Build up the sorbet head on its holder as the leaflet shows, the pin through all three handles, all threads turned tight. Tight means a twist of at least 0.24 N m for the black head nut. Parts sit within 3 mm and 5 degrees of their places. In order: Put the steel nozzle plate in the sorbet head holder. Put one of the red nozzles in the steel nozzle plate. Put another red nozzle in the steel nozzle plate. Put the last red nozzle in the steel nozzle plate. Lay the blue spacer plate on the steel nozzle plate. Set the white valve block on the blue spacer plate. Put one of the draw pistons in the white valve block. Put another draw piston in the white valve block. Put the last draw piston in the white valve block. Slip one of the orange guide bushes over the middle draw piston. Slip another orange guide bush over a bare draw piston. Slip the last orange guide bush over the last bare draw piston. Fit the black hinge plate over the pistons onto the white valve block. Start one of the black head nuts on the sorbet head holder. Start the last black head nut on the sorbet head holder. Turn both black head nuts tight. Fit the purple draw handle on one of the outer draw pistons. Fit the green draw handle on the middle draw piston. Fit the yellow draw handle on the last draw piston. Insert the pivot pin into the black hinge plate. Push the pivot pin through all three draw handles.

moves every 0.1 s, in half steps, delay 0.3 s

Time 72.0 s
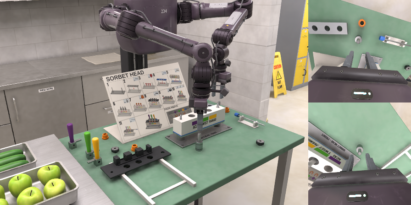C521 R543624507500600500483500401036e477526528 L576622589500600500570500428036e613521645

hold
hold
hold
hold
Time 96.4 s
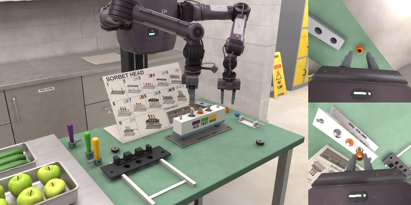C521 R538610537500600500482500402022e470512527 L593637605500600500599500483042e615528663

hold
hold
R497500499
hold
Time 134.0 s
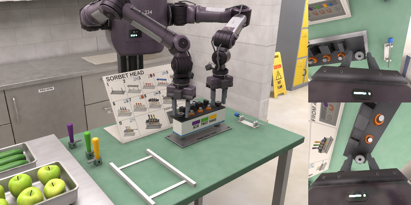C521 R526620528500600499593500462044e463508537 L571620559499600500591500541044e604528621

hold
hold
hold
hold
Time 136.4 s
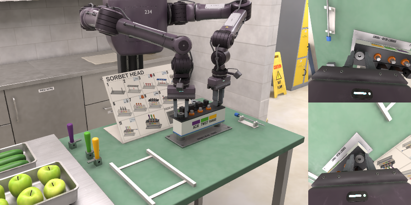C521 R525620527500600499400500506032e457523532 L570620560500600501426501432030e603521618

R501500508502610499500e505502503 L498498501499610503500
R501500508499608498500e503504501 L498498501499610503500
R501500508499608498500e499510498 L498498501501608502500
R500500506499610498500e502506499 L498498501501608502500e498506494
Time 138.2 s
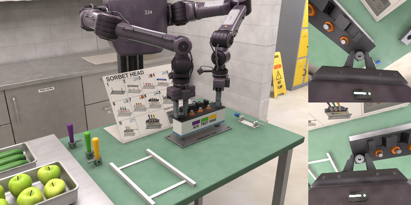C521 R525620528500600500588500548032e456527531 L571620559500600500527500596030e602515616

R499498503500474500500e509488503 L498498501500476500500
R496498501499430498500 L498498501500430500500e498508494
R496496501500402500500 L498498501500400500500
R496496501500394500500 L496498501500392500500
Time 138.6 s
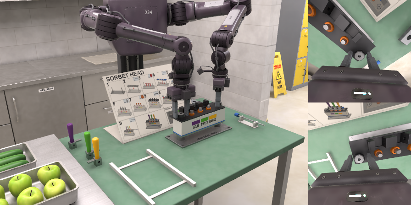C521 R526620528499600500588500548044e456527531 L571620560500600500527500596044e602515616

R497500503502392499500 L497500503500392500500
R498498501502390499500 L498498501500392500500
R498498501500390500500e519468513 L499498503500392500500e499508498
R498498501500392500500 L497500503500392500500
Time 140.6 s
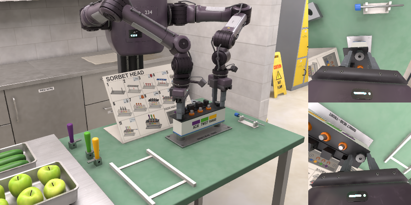C521 R525620528499600500479499402044e462510536 L571620560500600499556500417044e604527621

R499498503502392499500e503502501 L497500503500392500500
R498498501502392499500e502506499 L496498501500392500500
R496500501500416500500 L496498501500416500500
R496500501500460500500 L498498501500460500500
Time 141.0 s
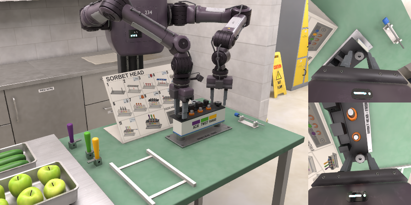C521 R526620528499600500559500419044e462509536 L571620560500600500599500487044e604528621

hold
hold
R499498503499502498475 L496498501500502500474
hold
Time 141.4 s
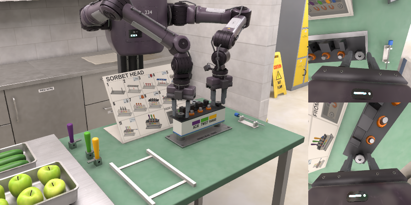C521 R525620528499600500594501466044e463508537 L571620559500600500590500544044e604530621

R496498501500500500500
hold
hold
hold
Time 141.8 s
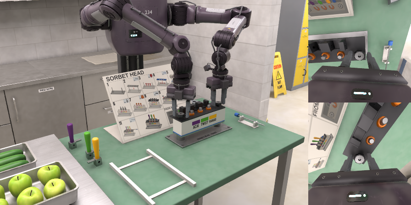C521 R526620528500600500594500466044e463508537 L571620560500600500590500544044e604530621

hold
hold
hold
hold
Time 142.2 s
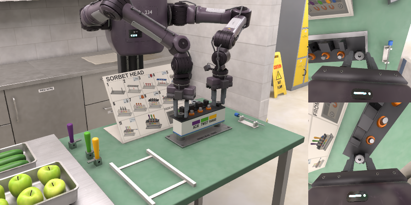C521 R526620528500600500594500466032e463508537 L571620559500600500590501544031e604530621

R496498501500526500500 L499498503500524500500
R497498503500570500500 L499498503500568500500
R497498503500598500500 L499498503499598498500
R495498504500608500500 L499498503499608498500e499486492
R495498504498610501500 L499498503500610500500
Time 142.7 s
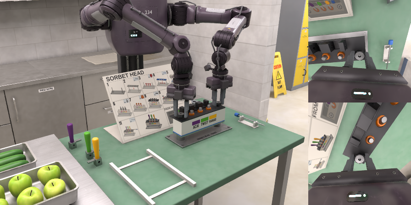C521 R526620528500600500591500459032e462509536 L571620559499600500593501537030e604530621

R495498504498608501500 L499498503499610498500
R495498504500608500500 L499498503497608499500
R494498506500610500500 L499498503498608501500
R494498506498610501500e499524498 L498498501500610500500e497488490
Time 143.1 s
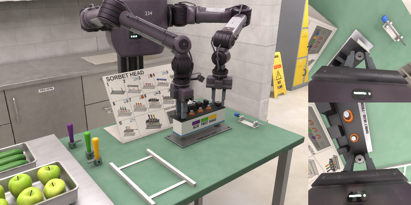C521 R526620528500600500534500406032e459517533 L571620559499600500591501460030e604528621

R494498506500608500500e504512501 L498498501499608498500
R494498508500608500500e505502503 L498498501497608499500e499492490
R494498508501610502500e507508502 L498498501497610499500
R495498510501608502500e507506502 L498498501497610499500
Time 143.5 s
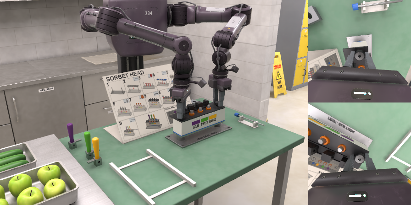C521 R526620528500600500463500407032e457523532 L571620560499600500541501409030e604526620

R497498509500608500500e508498504 L498498501497608499500
R497498509500608500500e507500502 L498498501498608501500
R497498509502608499500 L498498501498610501500
R499498509502610499500e504506501 L498498501498610501500
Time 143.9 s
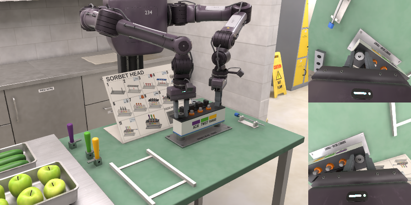C521 R526620527500600499403500475032e457524531 L571620560500600501450501413030e604524619

R499498509502610499500e508494504 L498498501498608501500e498486494
R499498509502608499500e505496503 L498498501499608503500
R501498508500608500500e505500503 L498498501499608503500e498494492
R501498508499608498500e504502501 L498498501499610503500e497500497
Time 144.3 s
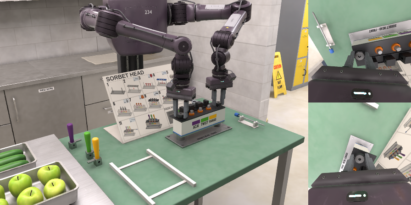C521 R525621527499600500417500556032e457524531 L571620559500600501402501479030e604522618

R501498508499608498500e503500501 L498498501499610503500e494486489
R502498506499608498500e502506499 L498498501500608500500
R502498506499608498500e504504501 L498498501500608500500e497490490
R502498506499608498500 L498498501500608500500e498490492
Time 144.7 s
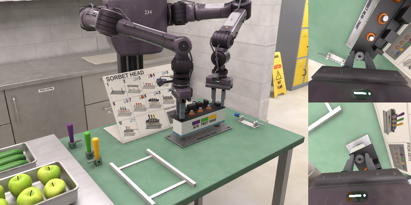C521 R525621528499600500486500599032e457523532 L571621559500600500419500558030e603520618

R501498504499608498500e499522496 L499498503500608500500
R501498504500584500500 L499498503500584500500
R501498504500540500500 L498498501500540500500
L498498501500510500500
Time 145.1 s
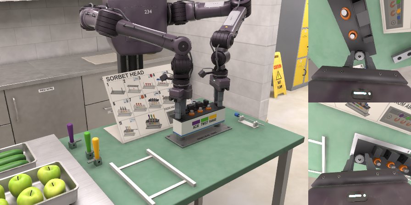C521 R525621528500600500564500577032e456525531 L571621559500600500488500599030e603517617

R499498503
hold
R499498503500500500512 L498498501500500500514
hold
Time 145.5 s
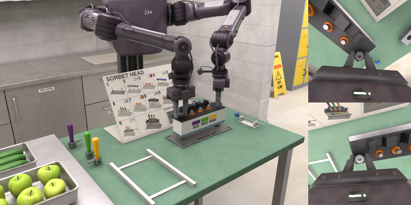C521 R525621528500600501588500547032e456528531 L571621560500600500527500596030e602516616

hold
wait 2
L497498503
R496498501500474500500 L497498503500476500500
R496498501499430498500 L497498503500430500500e499504496
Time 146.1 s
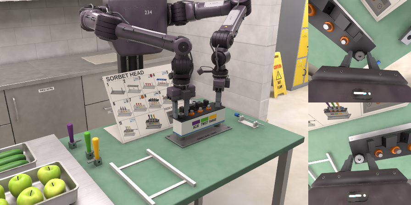C521 R526621528500600501588500547044e456528531 L571621559500600500527500596044e602516616

R497500503499400498500 L497498503500400500500
R497500503500392500500e515468506 L496498501500392500500
R498498501500392500500 L499500503500392500500
R498498501500392500500 L499498503500392500500
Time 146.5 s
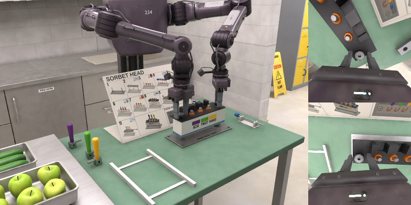C521 R526621528500600500566500575044e456526531 L571620559500600500492500600044e602516617

R496498501500392500500 L496498501500392500500
R496498501500392500500e517464513 L496498501502392499500
R496498501500392500500 L498498501500390500500e499506498
R496498501500390500500 L498498501500390500500
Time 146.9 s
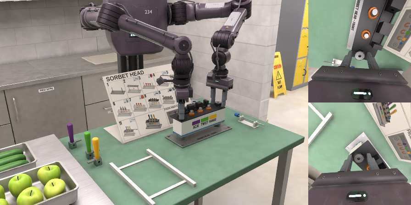C521 R526621529500600500489500599044e459519533 L571620560499600500421500561044e603519618

R496498501500392500500 L499498503500392500500
R496498501500392500500e509490508 L497498503502392499500
R498498501502392499500e503502501 L496498501502392499500
R496500501502392499500e499508498 L496498499500392500500
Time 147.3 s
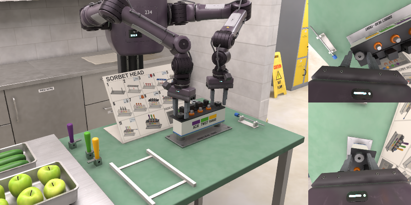C521 R526621528499600500419499558044e462511535 L571621559499600500402499482044e604521619

R496498501499392498500e499506498 L498498501499390498500
R497498503500390500500e503502501 L499498503500390500500
R499498503500390500500e504506501 L497498503500392500500
R499498503500392500500e503502501 L497498503502392499500
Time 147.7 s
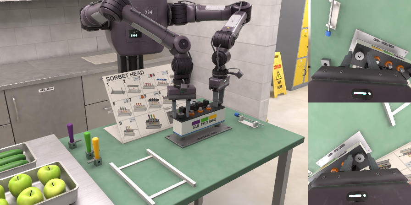C521 R525621528499600500402499479044e463510536 L571620559499600500447499415044e604524619

R496498501500392500500e503502501 L496500501502392499500
R496498499502392499500e503502501 L497498499500392500500
R498500501502392499500e503502501 L498498501500392500500
R498498501500390500500e502506499 L497498503500390500500
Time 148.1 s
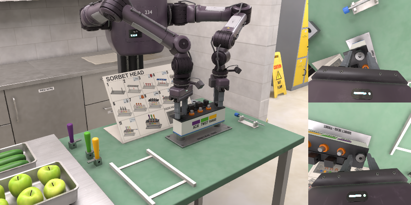C521 R526621529499600500450499413044e463510536 L571621560500600500528500404044e604526620

R497498503500390500500e504506501 L496498501500390500500
R497500503500392500500e503502501 L498498501500392500500
R496500501500392500500e503502501 L498498501500392500500
R498498501502392499500 L497498503500390500500
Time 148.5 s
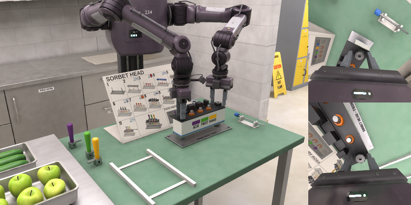C521 R526620528499600500531500405044e462510536 L571620559500600499590500457044e604528621

R498498501502416499500 L497498503500416500500
R496498501500460500500 L499498503500462500500
L498498501500490500500
hold
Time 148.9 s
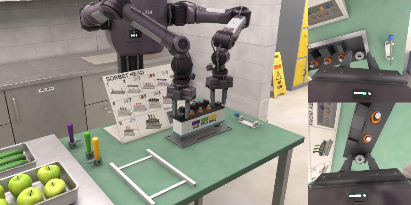C521 R526621528500600500590500457044e463508537 L571620559500600499594500535044e604530621

R496498501500502500474 L496498501500502500474
hold
L496498501500500500500
hold
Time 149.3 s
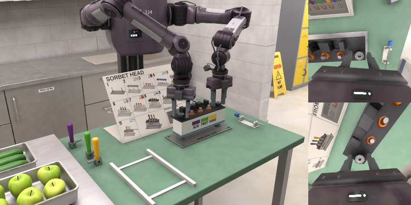C521 R526621528500600500594500466044e464507538 L571620560500600500590500544044e604530621

hold
hold
hold
hold
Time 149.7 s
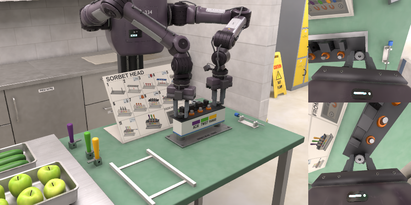C521 R526621528500600500594500466032e464507538 L571620560500600500590500544031e604530621

R497498503500524500500 L498498501500526500500
R497498503500568500500 L498500501500570500500e498494492
R497498503500600500500e486538483 L498500501500598500500
R497498503500608500500 L498500501500608500500e500488494
R495498504500610500500 L498500501498610501500
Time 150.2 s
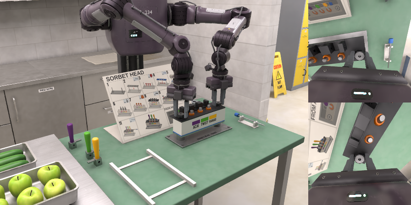C521 R526621528500600500591500459032e463508537 L571620560500600500593500537030e604530621

R495498504500610500500 L498500501498610501500
R495498504498610501500 L498500501500608500500
R494498506498610501500 L498500501499608498500e498490488
R494498506500610500500 L498500501497610499500
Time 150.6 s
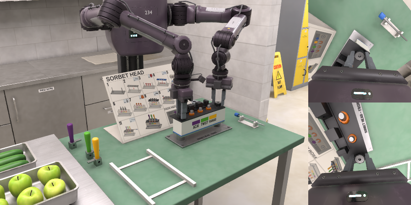C521 R526621528500600500525500403032e460515534 L571621560499600500587501450030e604528621

R494498506500610500500e497524497 L498500501497610499500
R494498508500610500500 L498500501498610501500
R494498508500610500500 L498500501498608501500
R495498510500610500500 L498500501497608499500
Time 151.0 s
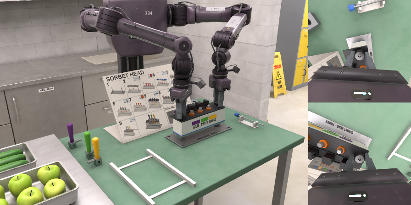C521 R526621528500600500445500416032e457523532 L571621560499600500521500402030e604526620

R497498509501610502500e515480506 L498500501497610499500e501500496
R497498509502610499500e516468505 L498500501498610501500e496490493
R497500509502610499500e510488505 L498500501498608501500e495490491
R499500509502610499500e506500504 L498500501498608501500
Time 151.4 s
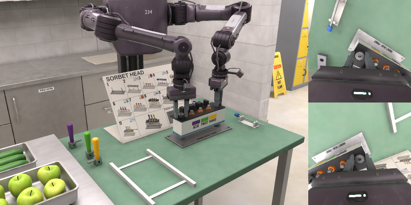C521 R526621527500600499401500485032e456528531 L571621560500600501442500419030e604524619

R499500509502610499500e505502503 L498500501498608501500e498488494
R499500509502610499500e503508501 L498500501500610500500
R501498508500610500500e504508499 L498500501500610500500
R501498508500610500500e504504499 L498500501500608500500
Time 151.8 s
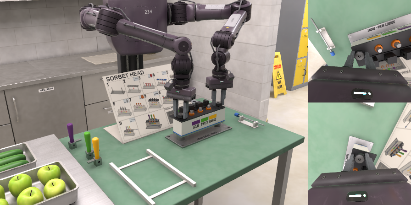C521 R525621528499600500423500564032e457523532 L571621559500600500401500488030e604522619

R501498508499608498500e502502499 L499500503500608500500
R502498506499608498500e503500501 L499500503498610501500
R502498506499610498500e503502501 L499500503500610500500
R502498506499612498500e503504501 L499500503500608500500e494494489
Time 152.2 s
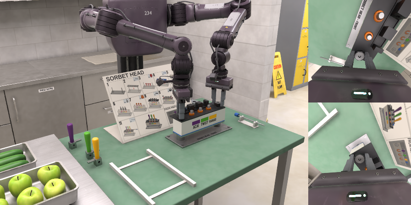C521 R525621528499600500495500600032e457524532 L571621559500600500425500566030e603520618

R501498504500610500500 L499500503500608500500
R501498504500584500500 L498500501500584500500
R499498504500542500500 L498498501500540500500
hold
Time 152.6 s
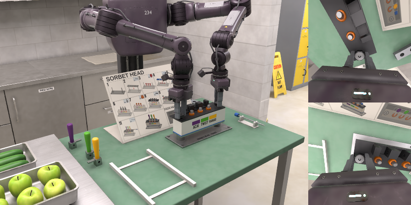C521 R525621528500600500571500570032e457524531 L571621559500600500498500600030e603517617

hold
R499498503500500500512 L499498503500500500514
hold
hold
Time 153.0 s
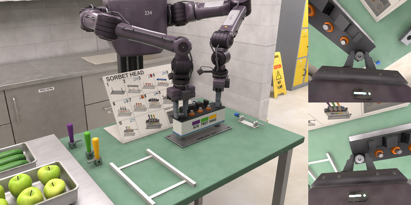C521 R525621528500600501588500548032e456527531 L571621560500600500527500596030e602516616

hold
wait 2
R496500501498492501500 L496498499500492500500
R496500501499456498500e509484503 L496498499500456500500e498500492
R497498503499418498500 L496498501500418500500
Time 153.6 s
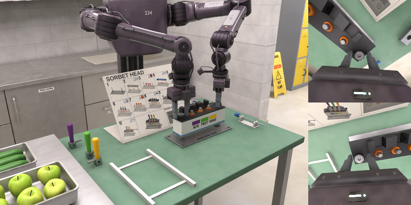C521 R526621528500600501588500548044e456527531 L571621560500600500527500596044e602516617

R496498501500402500500 L497500503499402498500
R497500503500398500500 L499500504499398498500
R498498501500398500500e518470511 L499498503500398500500
R498498501500398500500 L496498501500398500500e499508496
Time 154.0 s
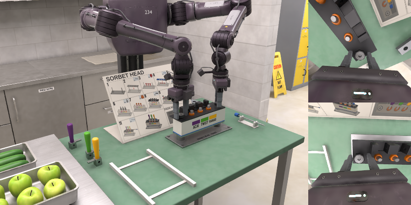C521 R526621528500600500568500574044e457524531 L571621559499600500494500600044e603516616

R496496501500398500500 L496498501500398500500
R494498502500398500500 L496498501500398500500
R496498501500400500500e520472515 L499498503500398500500
R498498501500400500500 L498498501500398500500
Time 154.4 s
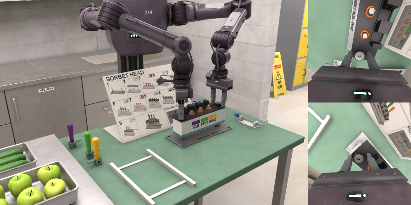C521 R526621529500600500496500600044e459517533 L571621560500600500425500566044e603519618

R498498501500398500500e511486509 L498498501500398500500
R497498503502398499500e503500501 L497500503500398500500
R496498501502398499500e502506499 L496498501500398500500
R496500501500398500500e503502501 L496498501502398499500
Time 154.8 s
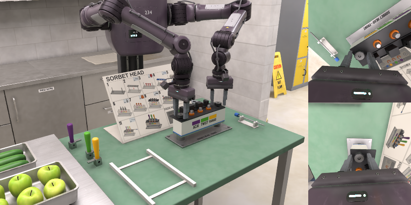C521 R526621528499600500434500575044e462511536 L571621559500600500400500504044e604522619

R496498501499398498500e505500503 L498498501502398499500
R498498501500398500500e503502501 L498498501500398500500
R498498501500398500500e504508501 L499498503500398500500
R499498503500398500500e503502501 L499498503500398500500
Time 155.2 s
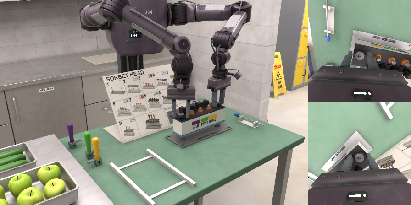C521 R525621529499600500400499496044e462510536 L571621560499600500434500425044e604524619

R496498501500398500500e503502501 L496498501500398500500
R496500501500398500500e502506499 L496498501500398500500
R496500501502398499500e502506499 L496500501502398499500
R496498501502398499500e503502501 L498498501502398499500
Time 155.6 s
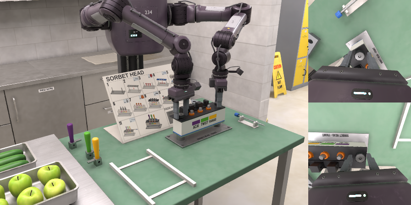C521 R526621528499600500432499426044e462510536 L571621560499600500506500400044e604526620

R498498501500398500500e505502503 L498498501500398500500
R499498503500406500500e502508499 L497498503500406500500
R497498503500442500500 L497498503500442500500
R496498501500480500500
